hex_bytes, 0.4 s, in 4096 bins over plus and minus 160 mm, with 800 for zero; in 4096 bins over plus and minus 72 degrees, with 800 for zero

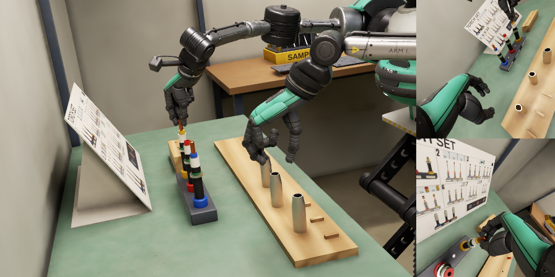R -113 350 1193, 0 100 0, -54 0 84, 2, tips 13 37 124, 24 57 126, 5 52 123, -10 42 56, -22 42 51. L 83 340 851, 0 100 -1, 95 -1 -31, 34, tips 15 -22 124, 24 -71 125, 6 -71 125, -10 -40 66, -21 -39 59. Base. Camera 519, -4 32 95, 99 12 0

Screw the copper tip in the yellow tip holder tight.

7F28168028008033BADC48147CC8028028217FE80A86680E8047E58498067DF843800800800800800800A4F800800800800800800800800800800800800800800800800800800
